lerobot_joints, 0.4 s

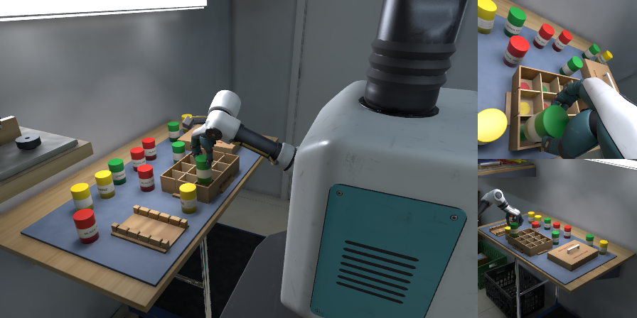R joints 9 44 115 22 -90 44, 452 -443 147, 0 0 -100, 85 -52 0, 43, tips 15 17 124, 24 75 125, 6 75 125, -10 42 56, -22 42 51. Torso joints 446. Base. Camera 18 315 603, 34 -82 -46, -92 -39 1
{"j1.pos": 8.8, "j2.pos": 43.8, "j3.pos": 114.9, "j4.pos": 21.7, "j5.pos": -90.4, "j6.pos": 43.5, "grip.pos": 45, "thumb_x.pos": 15.2, "thumb_y.pos": 16.6, "thumb_z.pos": 124.3, "index_x.pos": 23.9, "index_y.pos": 74.8, "index_z.pos": 125.3, "middle_x.pos": 6.1, "middle_y.pos": 74.7, "middle_z.pos": 125.3, "ring_x.pos": -10.4, "ring_y.pos": 42.3, "ring_z.pos": 55.8, "little_x.pos": -21.9, "little_y.pos": 41.5, "little_z.pos": 50.7, "t1.pos": 446.2, "forward.pos": 0.0, "left.pos": 0.0, "turn_left.pos": 0.0}

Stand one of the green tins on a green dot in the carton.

{"j1.pos": 5.6, "j2.pos": 39.2, "j3.pos": 111.0, "j4.pos": 16.6, "j5.pos": -84.4, "j6.pos": 41.5, "grip.pos": 29, "thumb_x.pos": 16.0, "thumb_y.pos": 34.0, "thumb_z.pos": 121.4, "index_x.pos": 22.6, "index_y.pos": 65.6, "index_z.pos": 124.3, "middle_x.pos": 6.0, "middle_y.pos": 66.0, "middle_z.pos": 122.9, "ring_x.pos": -10.1, "ring_y.pos": 42.2, "ring_z.pos": 55.8, "little_x.pos": -21.4, "little_y.pos": 41.5, "little_z.pos": 50.6, "t1.pos": 446.2, "forward.pos": 0.0, "left.pos": -0.2, "turn_left.pos": 0.0}
